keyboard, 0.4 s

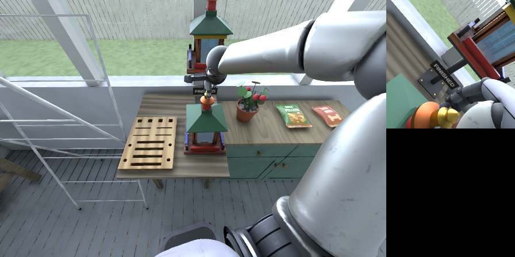R 58 349 453, 0 100 -1, 3 1 100, 18, tips 10 24 104, 20 55 105, 6 54 105, -8 34 49. Base. Head -15 51. Camera 1439, 0 78 63, 100 0 0

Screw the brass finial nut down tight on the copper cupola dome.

> d1 e44 x15 thumb 1 0 0 ring 0 1 -2
